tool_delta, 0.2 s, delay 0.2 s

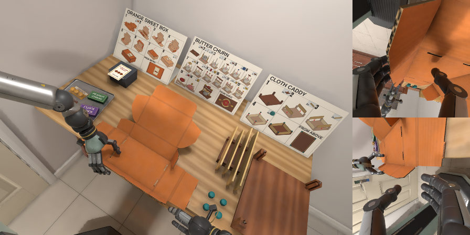R 144 764 126, -63 61 48, 56 79 -26, 43, tips 0 -31 145, 23 30 147, 0 29 147, -23 29 147. L -129 784 324, 51 80 -33, 35 16 92, 90, tips 0 54 145, 23 -53 147, 0 -53 147, -23 -53 147. Base. Camera 828, 15 79 59, 98 -19 0

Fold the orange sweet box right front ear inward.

R499500500500500500501t500501500i500500500m500500500r500500500 L508510522497500488501t500501500i500500500m500500500r500499500 B500500500
